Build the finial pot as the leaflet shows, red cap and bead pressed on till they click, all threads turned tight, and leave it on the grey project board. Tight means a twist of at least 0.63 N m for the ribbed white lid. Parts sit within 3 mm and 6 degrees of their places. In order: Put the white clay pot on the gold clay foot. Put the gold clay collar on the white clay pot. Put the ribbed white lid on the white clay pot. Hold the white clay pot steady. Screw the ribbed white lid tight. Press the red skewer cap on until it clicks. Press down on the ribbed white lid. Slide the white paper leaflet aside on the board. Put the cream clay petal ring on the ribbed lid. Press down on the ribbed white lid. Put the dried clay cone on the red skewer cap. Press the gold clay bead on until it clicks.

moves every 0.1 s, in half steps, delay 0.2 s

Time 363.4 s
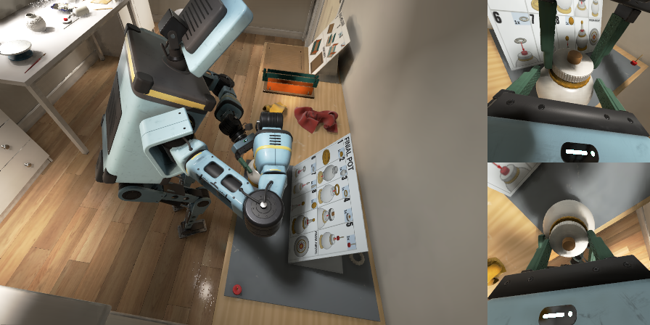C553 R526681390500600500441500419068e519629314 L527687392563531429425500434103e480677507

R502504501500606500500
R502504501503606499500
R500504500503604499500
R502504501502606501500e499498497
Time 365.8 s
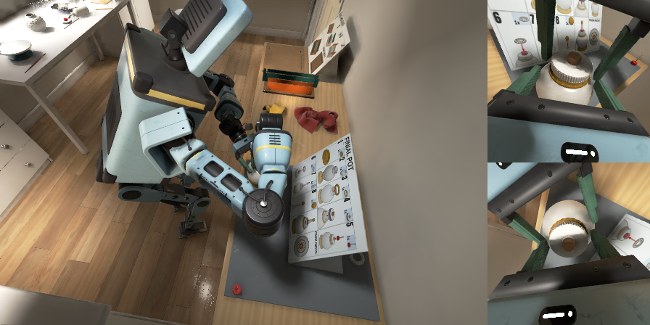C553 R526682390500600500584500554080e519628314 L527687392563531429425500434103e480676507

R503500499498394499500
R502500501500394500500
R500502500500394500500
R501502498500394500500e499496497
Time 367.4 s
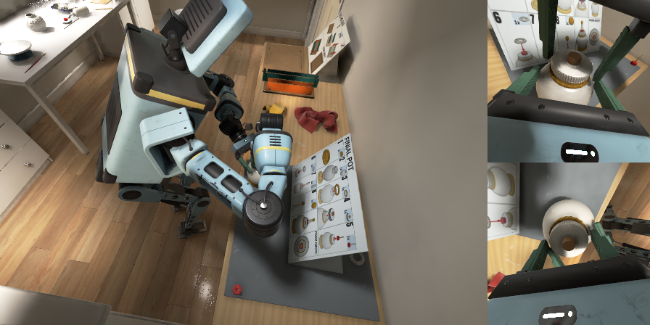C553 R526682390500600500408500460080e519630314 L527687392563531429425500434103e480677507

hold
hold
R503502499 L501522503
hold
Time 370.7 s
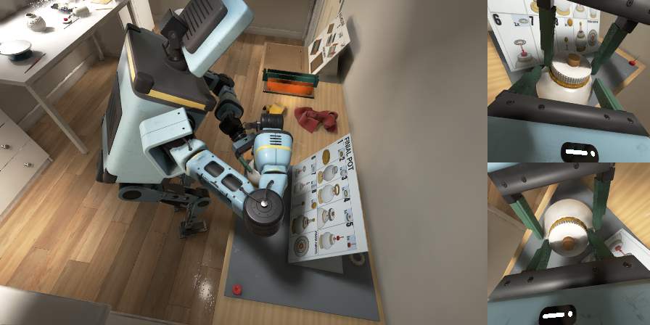C553 R527683390499600499573501568069e519628314 L527687392562530428424501435099e480677508

L500500500500500500500
hold
hold
hold
R500502500501498498512 L501504498501500503512
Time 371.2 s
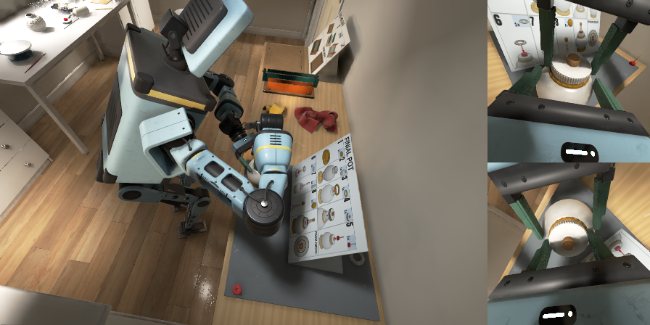C553 R527683390500600499572501569069e519628314 L527686392563530428425501434098e480677508

R500498500 L500504500
R500486500 L494494506
R503472499 L486480514
R510468489500496500500 L481472523
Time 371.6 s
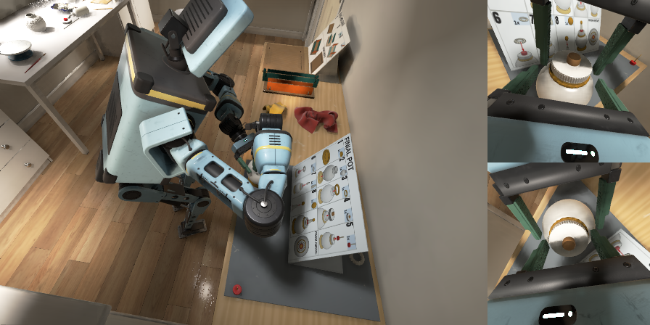C553 R526682390500600500572500570081e519628314 L526687392562531428425500434110e480677507

R520470473500490500500 L484468528503500503500
R523480442500480500500 L497470537511500510500
R519490411500474500467 L511476546519502517500e531406539
R508502395500472500500 L517480555526502522500e529392538
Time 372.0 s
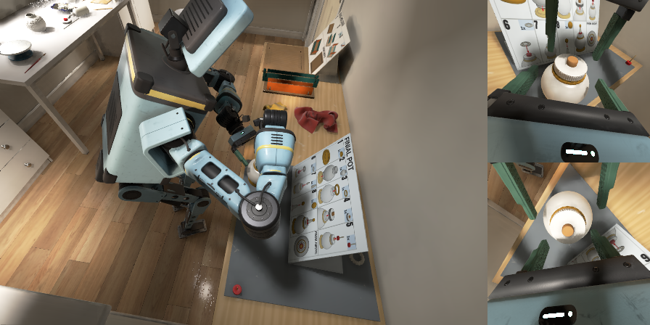C553 R529676386501600500568500574081e516627312 L523681398562534429425500434110e480674512

R500508392500470500500 L519482560528500523500e520396533
R494512392498470499500 L520484562528500523500e512398532
R489516392498470499500 L520484562527500525500
R486518395499470502500 L520486562527500525500
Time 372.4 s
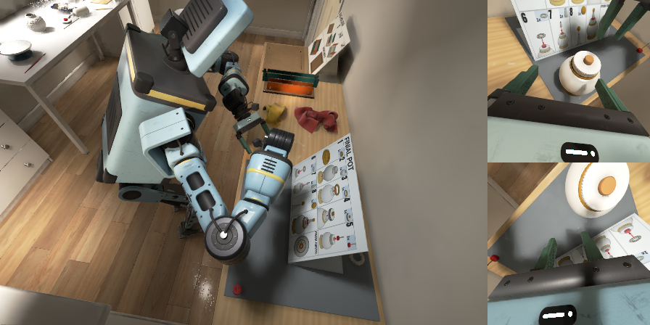C553 R531676363501600501550499587048e498631298 L527676410554556437424500435110e486653520

R484520395499470502500e401524475 L520486562526500524500
R482522396498470499500e399524479 L521484560526500524500
R479522397498470499500e405522488 L519484560527500525500
R477524396498470499500e409516493 L520482558528500523500
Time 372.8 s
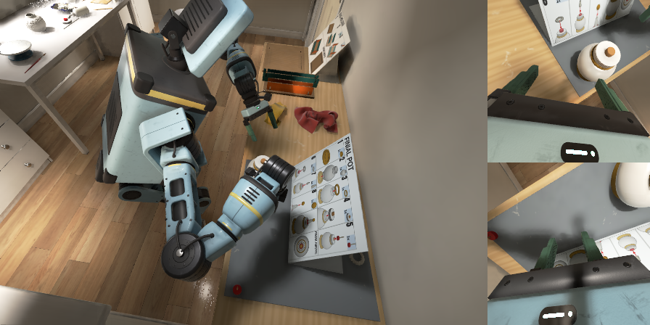C553 R528680341500600501530499596048e475637290 L532673424543575450424500435110e486635525

R477526396498468499500e415516500 L522478557528500523500
R475526398498468499500e428510504 L520476556527500525500
R473528401500470500500e434506506 L521472554526500524500
R469532402500470500500e442508509 L517472553526500524500
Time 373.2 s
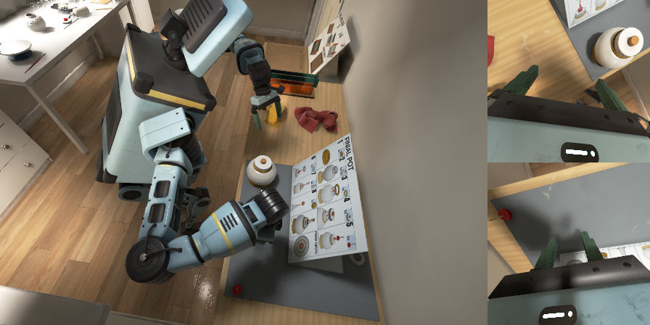C553 R523685318501600500507500600048e455641288 L537668437528590468424500435110e486624524

R466532403498470499500e447510511 L516464550528500523500
R462534404498470499500 L514464551528500523500
R460538409500470500500 L511464548526500522500
R455540423500472500500e457506513 L505472540522500516500
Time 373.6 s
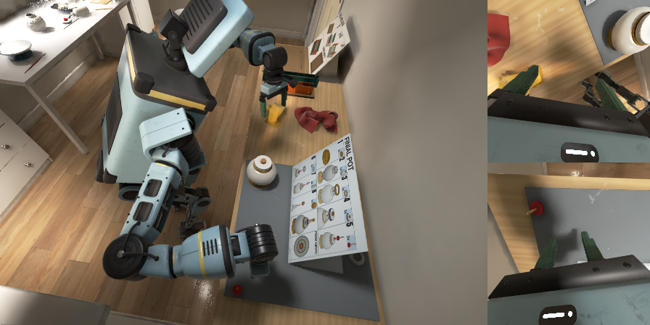C553 R516692297501600500484500599048e441643290 L540661449511599487424499435110e487616518

R454538439498474499500e464508513 L501480528515500512500
R462532463498482499500e471506511 L499490515
R473522486498488499500e478506509 L501496504
R488510498e485502505
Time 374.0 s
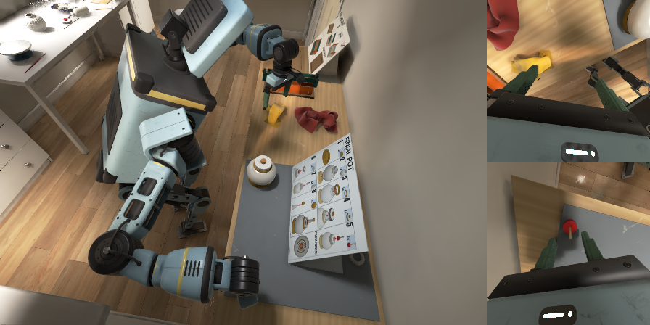C553 R506701281500600500465500594048e432644293 L541656456499600500424499435110e488611511

hold
R500500500
hold
R499502502
R500510506
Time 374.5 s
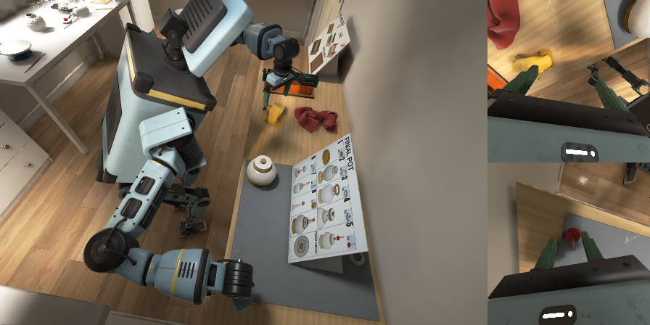C553 R504703281501600500461500592048e428644294 L541655457499600500424500435110e488610511

R500518511
R500524511
R500528506
R501522504e502508501
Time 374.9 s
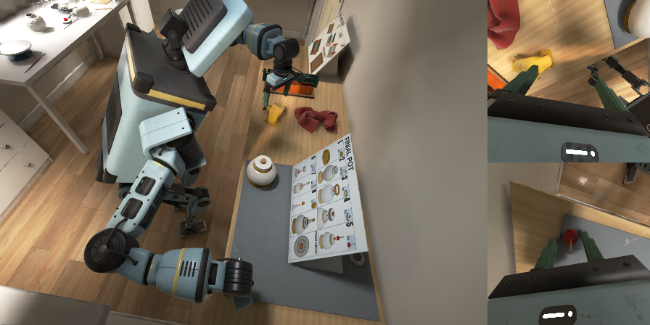C553 R504705282501600500462500592048e428644294 L541656457499600500424500435110e488610511

R502514501e502508501
R500506500e502506501
hold
hold
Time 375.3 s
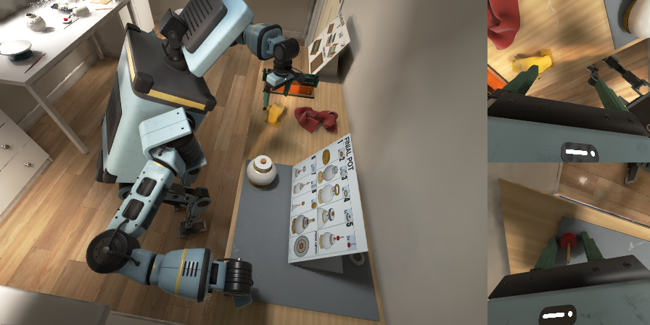C553 R504710283501600500462500592048e429646294 L541656457499600500424500435110e488611511

R500500500499500502473
R500500500
R500500500500500500500
hold
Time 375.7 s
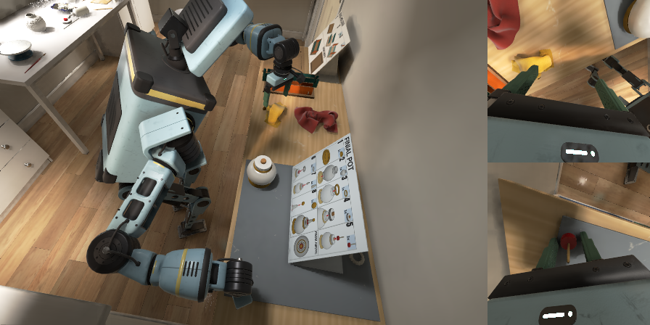C553 R504710283500600500461500592037e429646294 L541656457499600500424500435110e488610511

hold
hold
R500488500
R504474501
R518466509
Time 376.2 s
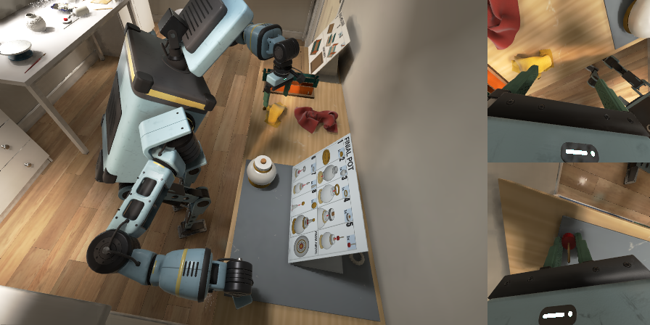C553 R504710283500600500462500592025e429646294 L541656457499600500424500435110e488610511

R535464521e529498489
R545460546e541498487
R547456570e545494486
R545456584e547494487
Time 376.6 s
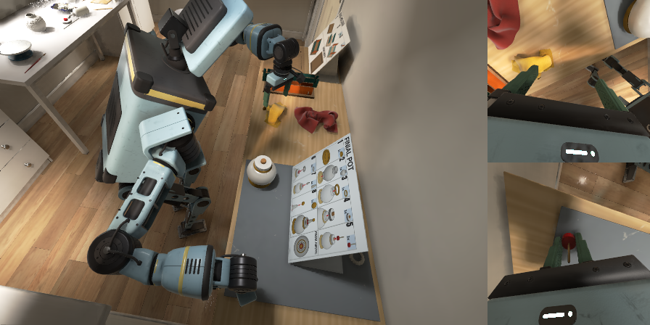C553 R508703285500600500462500592025e432644293 L541656457499600500424500435110e488611511

R538460590
R535464593
R532466594
R530468595e562498492
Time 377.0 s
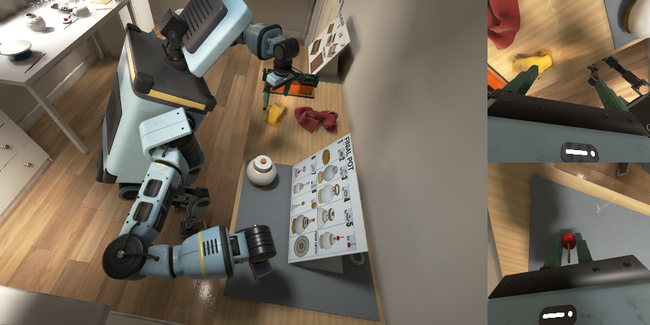C553 R517694302500600499462501592025e442643290 L541655457499600500424500435110e488611511

R525470596e570500495
R525470598
R522470599502500501500
R522470599
